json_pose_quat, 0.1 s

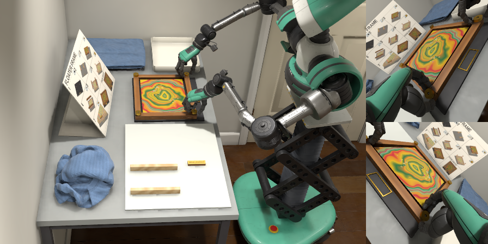R 480 -379 48, -1 -1 -100, 95 31 -1, 31, tips 15 24 125, 24 69 125, 6 70 125, -10 40 66, -21 39 59. L 484 -87 49, 0 -1 -100, -89 45 -1, 31, tips 15 -24 124, 24 -70 125, 6 -70 125, -10 -41 66, -21 -39 60. Base. Camera 820 1509 1300, -14 -76 -63, -99 12 7
{"right": {"position": [0.480, -0.379, 0.048], "rotation": [0.004, -0.588, -0.809, 0.006], "gripper": 0.031, "thumb": [0.015, 0.024, 0.125], "index": [0.024, 0.069, 0.125], "middle": [0.006, 0.070, 0.125], "ring": [-0.010, 0.040, 0.066], "little": [-0.021, 0.039, 0.059]}, "left": {"position": [0.484, -0.087, 0.049], "rotation": [0.002, 0.525, -0.851, 0.006], "gripper": 0.031, "thumb": [0.015, -0.024, 0.124], "index": [0.024, -0.070, 0.125], "middle": [0.006, -0.070, 0.125], "ring": [-0.010, -0.041, 0.066], "little": [-0.021, -0.039, 0.060]}, "base": [0.000, 0.000, 0.000]}

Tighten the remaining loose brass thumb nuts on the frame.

{"right": {"position": [0.480, -0.379, 0.049], "rotation": [0.005, -0.458, -0.889, 0.003], "ring": [-0.010, 0.040, 0.065], "little": [-0.021, 0.038, 0.059]}, "left": {"position": [0.484, -0.086, 0.049], "rotation": [0.004, 0.651, -0.759, 0.003], "gripper": 0.030, "index": [0.024, -0.069, 0.125], "ring": [-0.010, -0.041, 0.067]}}
